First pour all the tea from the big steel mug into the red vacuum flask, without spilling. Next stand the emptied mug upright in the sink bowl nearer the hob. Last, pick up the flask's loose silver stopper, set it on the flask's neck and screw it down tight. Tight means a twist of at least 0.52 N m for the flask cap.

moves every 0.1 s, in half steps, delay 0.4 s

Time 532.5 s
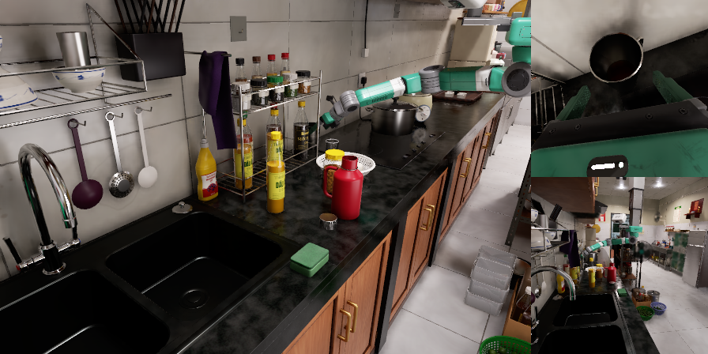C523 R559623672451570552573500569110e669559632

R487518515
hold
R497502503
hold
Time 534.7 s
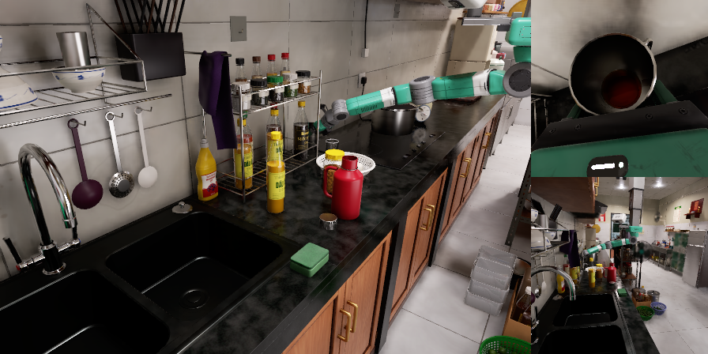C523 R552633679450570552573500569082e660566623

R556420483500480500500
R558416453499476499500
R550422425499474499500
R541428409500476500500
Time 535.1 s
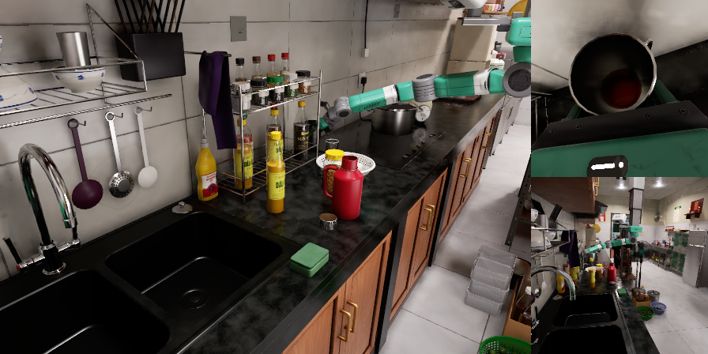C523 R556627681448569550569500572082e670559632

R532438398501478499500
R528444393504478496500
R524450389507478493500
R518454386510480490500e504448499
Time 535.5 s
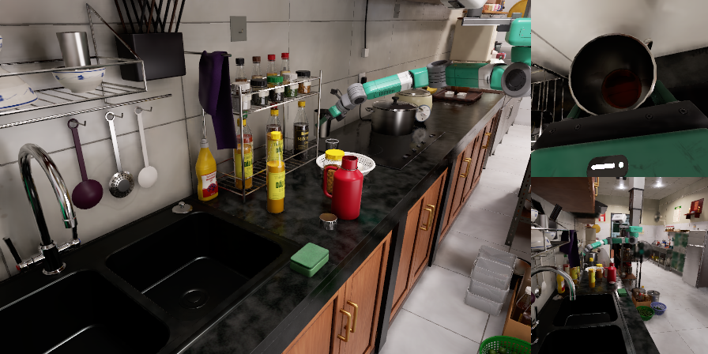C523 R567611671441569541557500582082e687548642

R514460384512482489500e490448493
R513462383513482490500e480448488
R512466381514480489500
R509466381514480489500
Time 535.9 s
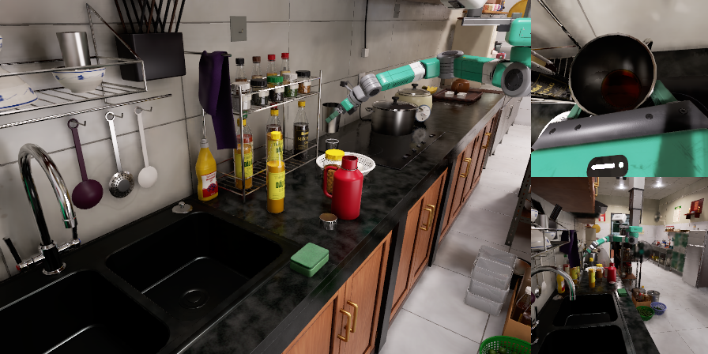C523 R573601650438570535545495589082e692539644

R505468380517482489500
R503472381517482492500
R500474378519482491500
R499476377519482491500
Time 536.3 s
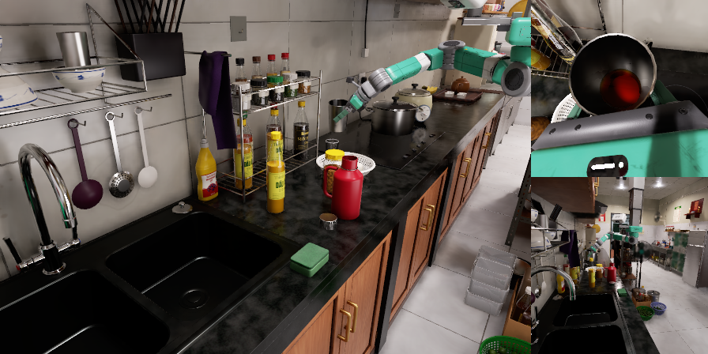C523 R576594628438571534533484593082e688530641

R496476377519482491500
R495480378520482492500e425468441
R493482380520480492500e424472434
R489484378521480493500e422496436
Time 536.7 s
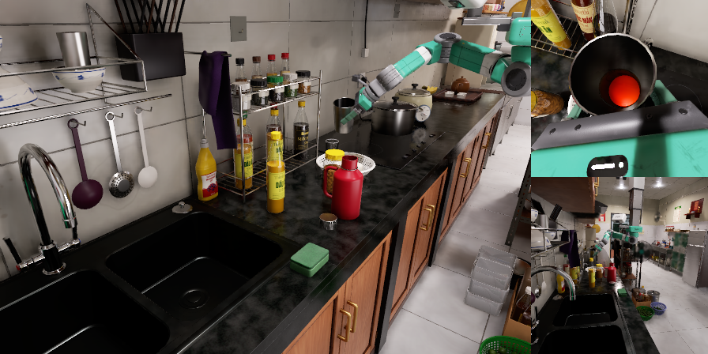C523 R577589604439571535520471593082e676523634

R486486378521480493500e421516434
R482492379521480493500
R478496378523478495500
R473498382523476498500
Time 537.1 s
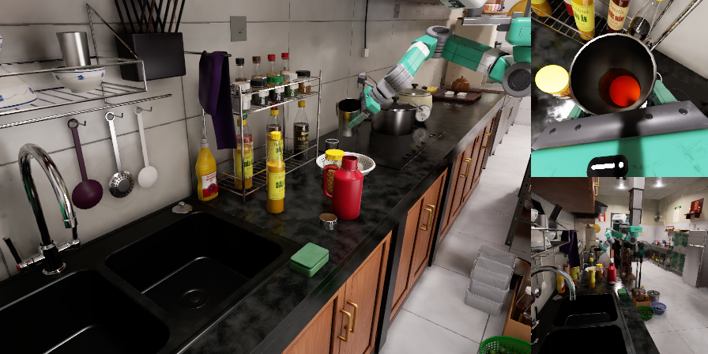C523 R576585581438569537506457590082e661519622

R470502385523474498500
R466506392520474498500
R464512410516476499500
R466514430514478500500e472508441
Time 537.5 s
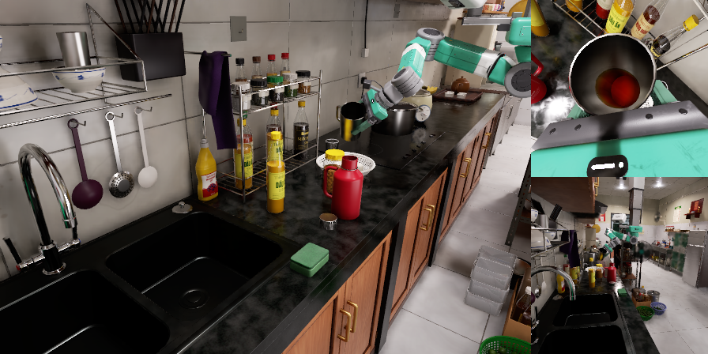C523 R572584557436566539492444583082e647521606

R472514453510482502500e481506457
R475510468507486502500
R485508484
hold
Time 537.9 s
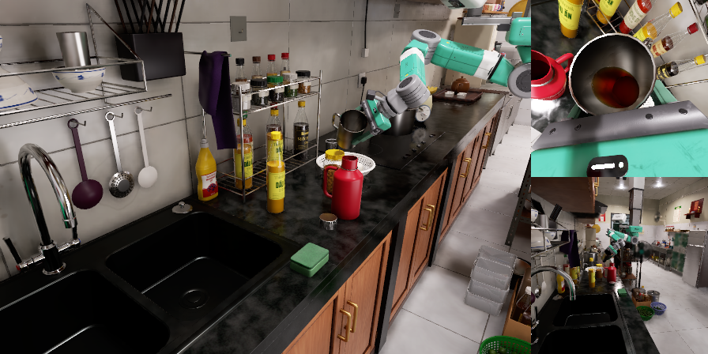C523 R565586537431562536478434572082e638523591

R500500500
hold
hold
hold
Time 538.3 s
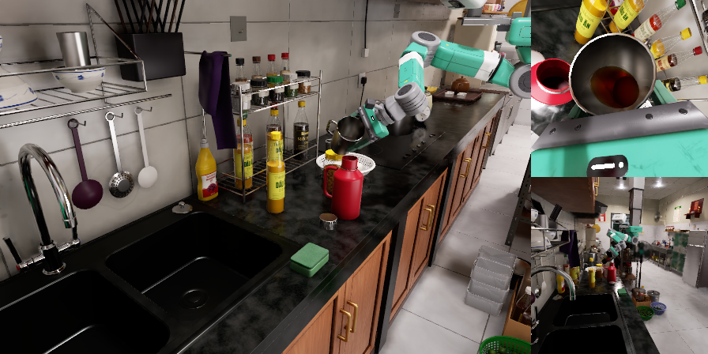C523 R561588531428561533473431567082e636524587

hold
R499498501
hold
R499498501
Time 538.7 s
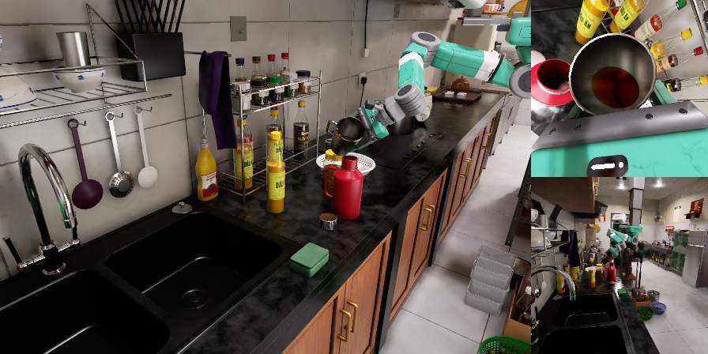C523 R562588531427561533473431567082e636524587

hold
hold
R494502500510500502500
R490506498520502501500
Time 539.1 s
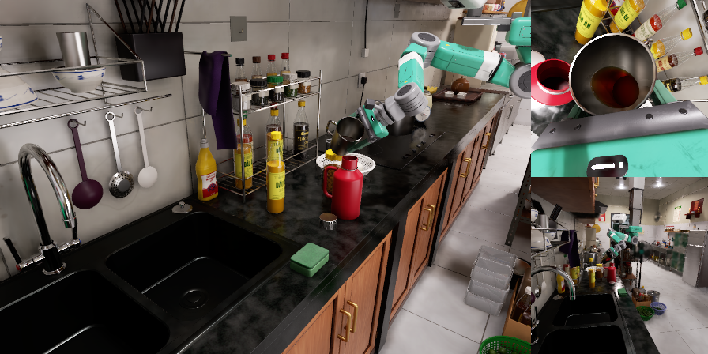C523 R561588532427561533473431567082e637524587

R492508494525502501500
R496508490524500502500
R500506492524500502500
R502502493524500502500
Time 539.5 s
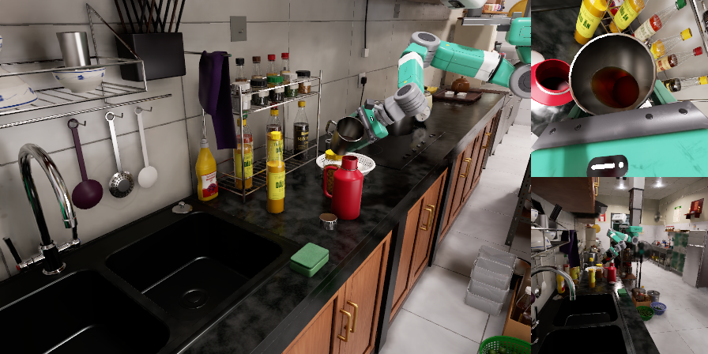C523 R561589532427559535473429565082e635524584

R500496494521500502500
R500494497517500500500
R500494497514500500500
R501494499513500502500
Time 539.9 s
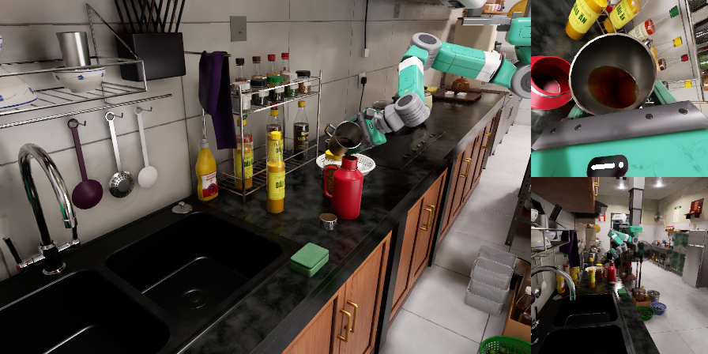C523 R560590530427552545474419552082e633525576

R500494497510500502500
R500494500508500500500
R500494500507500502500
R500494500507500502500
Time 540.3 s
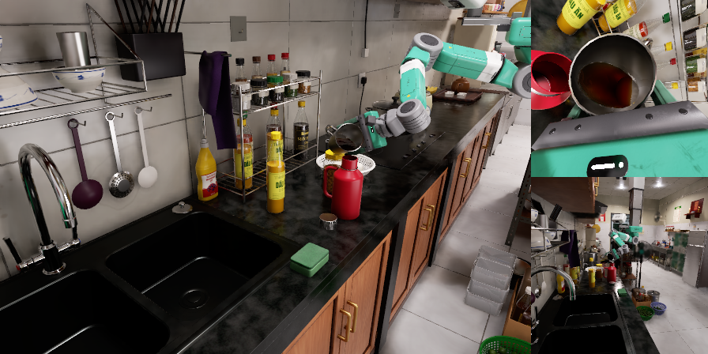C523 R560590530427546550474413542082e632525572

R499496499507500502500
R499496499508500500500
R500496497508500500500
R501494499507500499500
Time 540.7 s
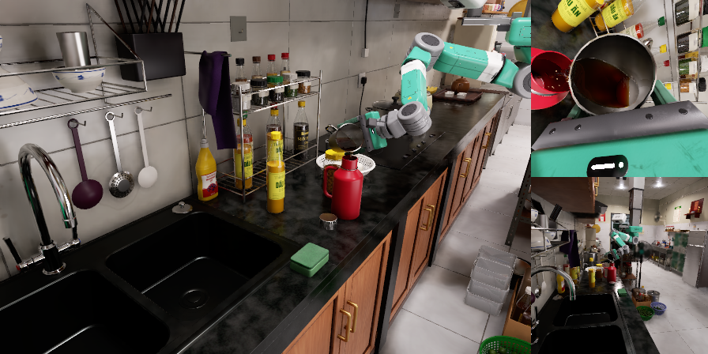C523 R560589530426542553475411537082e632525570

R500494500506500500500
R500494500507500502500
R499496499507500502500
R500496497508500500500
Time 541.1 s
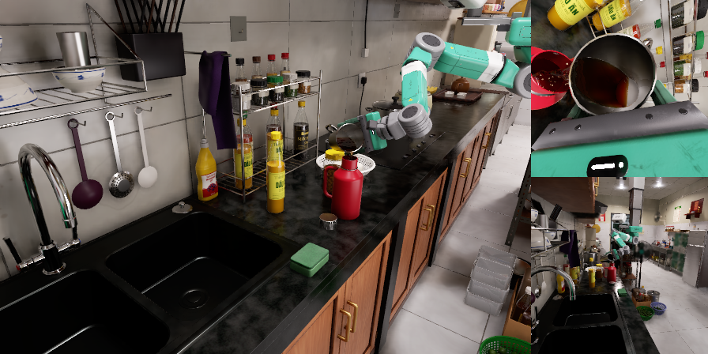C523 R560588529426540555475409533082e632525568

R499494499508500500500
R500494497507500502500
R500494497507500502500
R500496497507500502500
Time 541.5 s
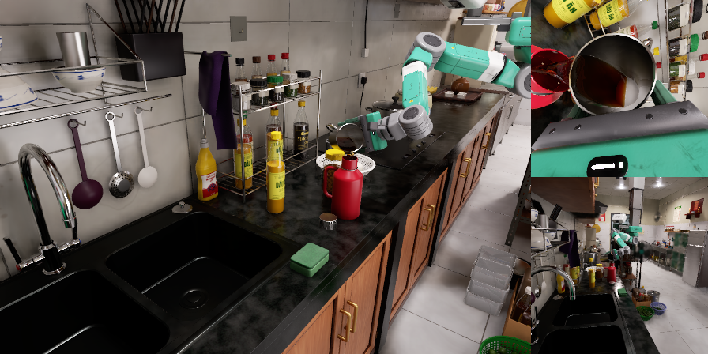C523 R560587529426537557475407529082e632525567

R500494500508500500500
R500494500508500500500
R500494497507500502500
R500494497507500502500
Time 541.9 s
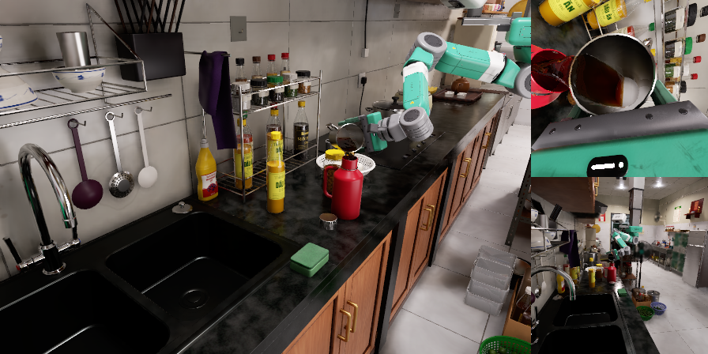C523 R560586529426534558476406524082e632525565

R500494497507500502500
R499494499508500500500
R500496497507500499500
R500494497506500500500
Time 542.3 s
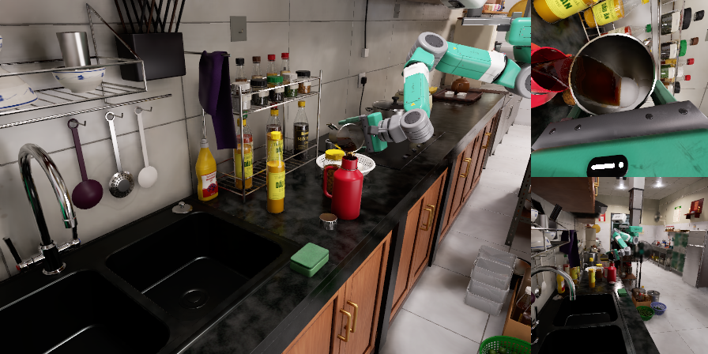C523 R560586529426530560476405519082e631525563

R500494497507500502500
R500494497507500502500
R500496497508500500500
R500496497508500500500
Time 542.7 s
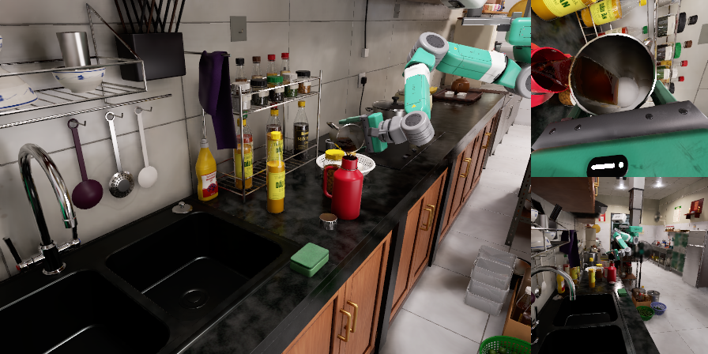C523 R560585528426528561476404514082e631525561

R500496497508500500500
R500494497507500502500
R500494497507500502500
R500494497507500502500
